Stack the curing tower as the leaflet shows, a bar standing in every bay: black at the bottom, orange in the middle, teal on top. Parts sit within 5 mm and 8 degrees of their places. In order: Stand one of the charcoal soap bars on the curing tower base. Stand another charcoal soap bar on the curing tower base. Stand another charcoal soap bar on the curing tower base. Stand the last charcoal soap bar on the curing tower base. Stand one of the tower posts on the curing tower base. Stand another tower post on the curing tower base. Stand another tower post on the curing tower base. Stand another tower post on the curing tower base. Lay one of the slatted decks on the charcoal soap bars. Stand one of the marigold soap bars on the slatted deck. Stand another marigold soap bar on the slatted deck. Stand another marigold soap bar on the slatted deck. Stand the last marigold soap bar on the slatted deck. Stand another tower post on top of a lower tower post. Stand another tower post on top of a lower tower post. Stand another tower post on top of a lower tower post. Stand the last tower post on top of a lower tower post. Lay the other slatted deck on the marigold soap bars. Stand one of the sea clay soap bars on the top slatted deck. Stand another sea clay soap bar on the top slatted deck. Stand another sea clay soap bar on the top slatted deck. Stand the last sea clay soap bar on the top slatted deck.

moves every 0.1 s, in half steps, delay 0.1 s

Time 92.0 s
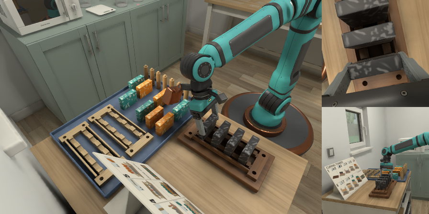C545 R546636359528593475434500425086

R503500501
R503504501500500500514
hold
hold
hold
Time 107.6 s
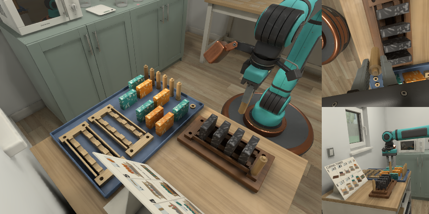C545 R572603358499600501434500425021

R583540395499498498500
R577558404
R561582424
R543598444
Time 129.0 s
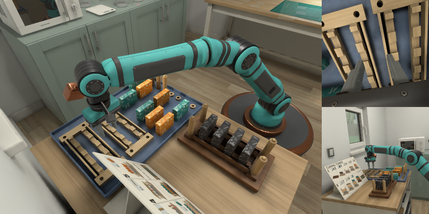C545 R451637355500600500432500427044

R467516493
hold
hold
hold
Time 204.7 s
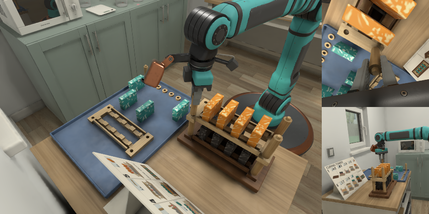C545 R529605360500600500507500400021

hold
hold
R501500502500500500514
hold
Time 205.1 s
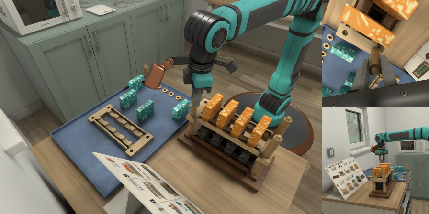C545 R529606360500600500507500400021

hold
R503496501
R503494501
R503480501
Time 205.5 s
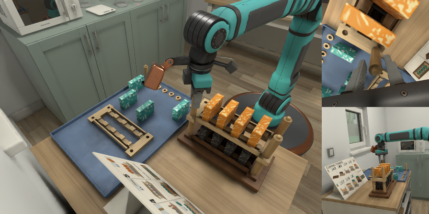C545 R529606360500600500507500400035

R503462501
R501438502
R498424508
R487432532
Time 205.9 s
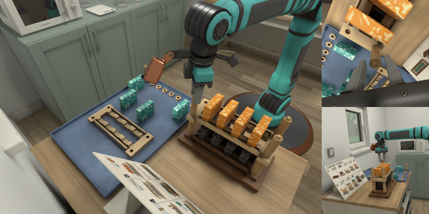C545 R529600360500600500507500400035

R474454559
R460482590
R452500607
R447514614
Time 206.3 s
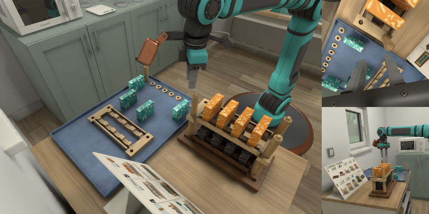C545 R524593371500600500507500400035

R446520617501502502500
R447526614
R448528616
R447532614
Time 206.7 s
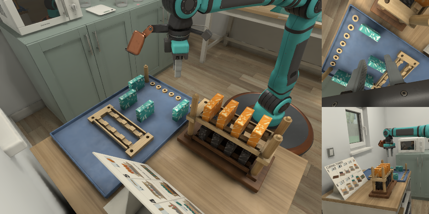C545 R514597390500600500506500400035

R447534614
R449536613
R449538613
R450538612
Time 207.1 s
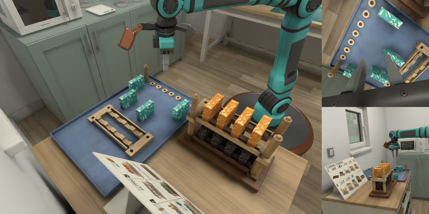C545 R505603410500600500506500400035

R449540610
R449542610500502500500
R449544610
R449548610
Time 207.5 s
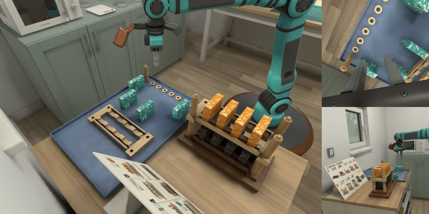C545 R495610429500600499506499400035

R450550608
R454552603
R457554596
R469548574
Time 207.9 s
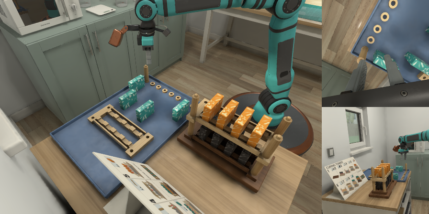C545 R486620447500600499505499400035

R478538552
R490524525
hold
hold
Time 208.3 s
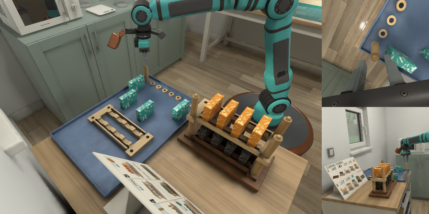C545 R482626456500600499505499400035

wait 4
R503494498
hold
hold
hold
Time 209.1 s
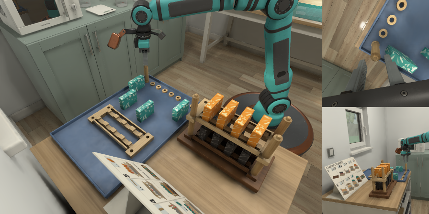C545 R482626456500600500505500400035

hold
R502514499
R500530500
R500550500
R503558501
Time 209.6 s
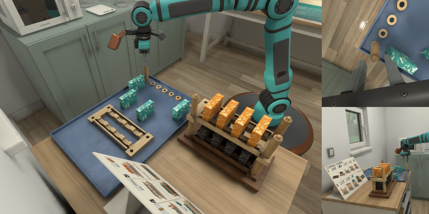C545 R482628455500600500505500400035

R503552501
R503538501
hold
R503506501
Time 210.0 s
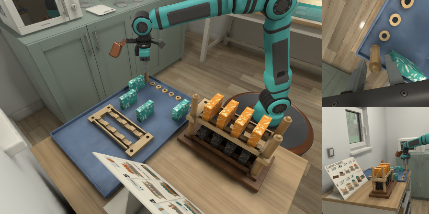C545 R482638456500600500505500400035

hold
R502498499500500500465
hold
hold
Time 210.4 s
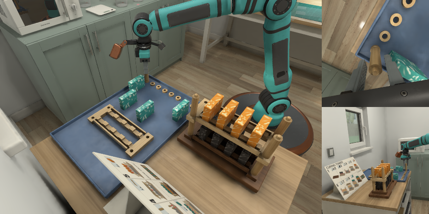C545 R482639456500600500505499400035

hold
R504494500
R504482500
R509466492
R524450471
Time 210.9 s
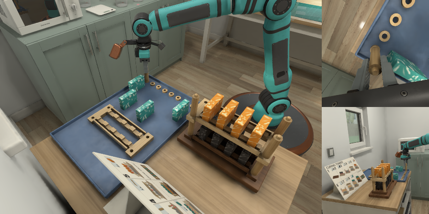C545 R482638455500600500505500400021

R545444443
R564440422501500502500
R573442409
R578442403
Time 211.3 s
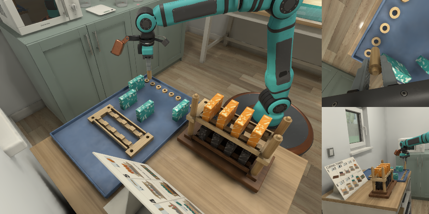C545 R488630448500600500505500400021

R579444400
R579444400
R579448400
R579450400499498498500
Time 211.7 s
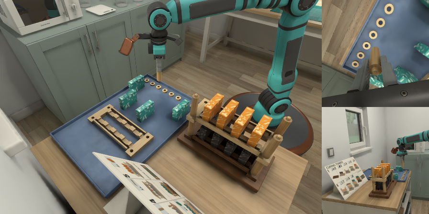C545 R501621431499600500505500400021

R579448398
R579450398
R581450396
R579452398
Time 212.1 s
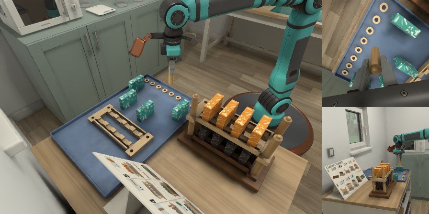C545 R514613414500600500506500400021

R581454396
R581456396
R581458396
R581462399
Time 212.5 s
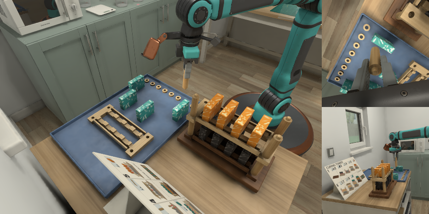C545 R527605396500600501506501400021

R577470404498498501500
R562486423
R543498444
R524504471499500498500
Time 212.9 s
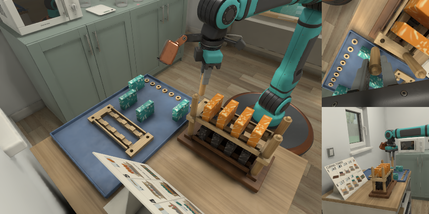C545 R540600380499600500507500400021

hold
hold
hold
hold
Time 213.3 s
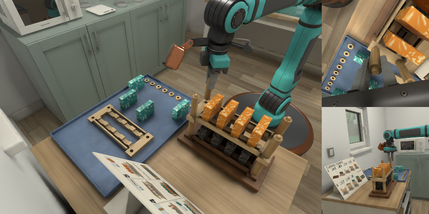C545 R543601376500600500507500400021

hold
R501498502
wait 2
R501506502
R500512500
R500518500
R501518502
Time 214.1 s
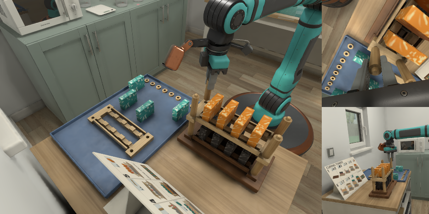C545 R543602376500600500507500400021

R503518501
R503516501
hold
R501504502
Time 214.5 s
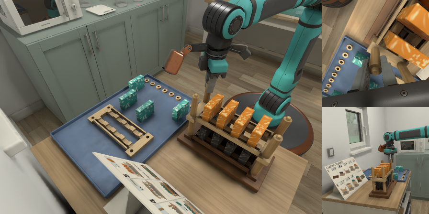C545 R543606376500600500507500400021

hold
hold
R503500501500500500514
hold
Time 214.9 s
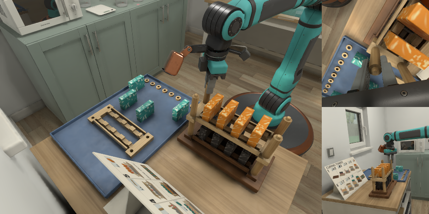C545 R543606376500600500507500400021

hold
hold
R501488502
R501470502
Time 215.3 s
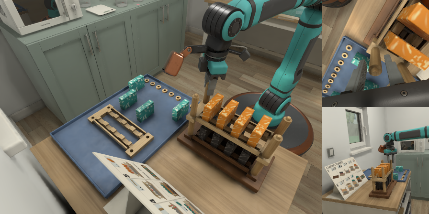C545 R543606376500600500507500400035

R501446502
R498420501
R481416500501506502540
R454430498501516502540
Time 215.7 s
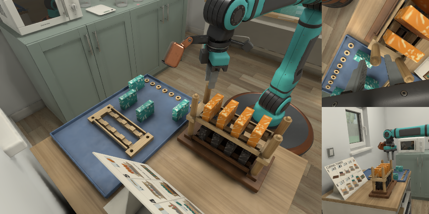C545 R542597376500600500507500400035

R422460497500526500540
R395492495500532500540
R379514496500534500532
R375532497500534500500
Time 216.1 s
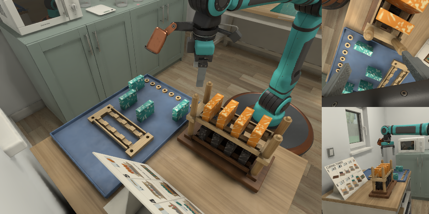C545 R529591375500600500492500400109

R375542497500532500500
R377550497500532500500
R379556496500530500500
R382560497501530502500
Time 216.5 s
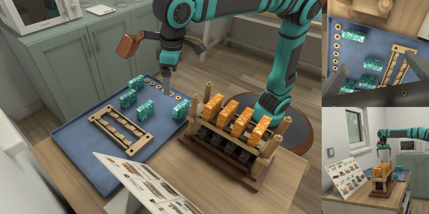C545 R507598375501600500473500404110

R386564496501528502500
R388566495501528502500
R391570496500528500500
R391574496500528500500
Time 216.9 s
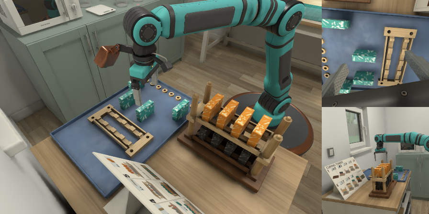C545 R487610374500600500457500410110

R396580497499528503500
R401586497499528503500
R411590497499528503500
R420596496500526500500
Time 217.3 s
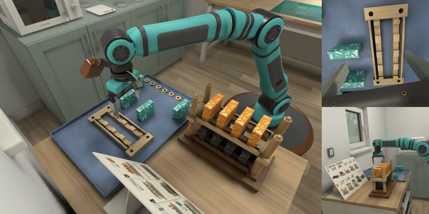C545 R469624373500600500442500419110

R438590496500522500500
R461574499
R483548499
R496522500
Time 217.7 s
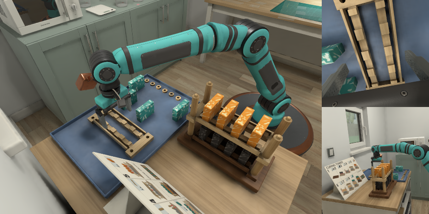C545 R458639373501600500433500426110

hold
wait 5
R504496500
hold
hold
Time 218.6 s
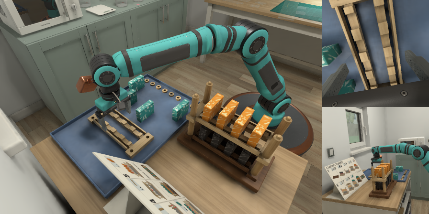C545 R458641373500600500433500426110

R502510499
R502528499
R502552499
R502562499
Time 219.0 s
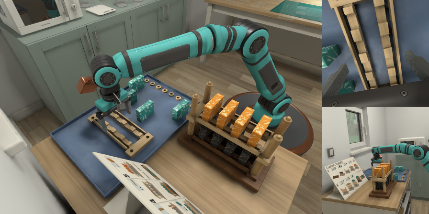C545 R458643373500600500433500426110

R502556499
R503538501
R503518501
hold
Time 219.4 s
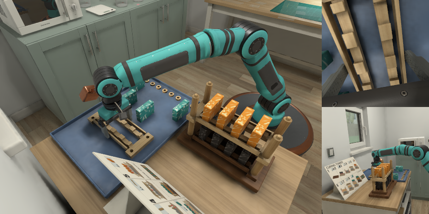C545 R458653372500600500433500426110

hold
R503498501501500502460
R503498501501500502460
R503496501500500500460
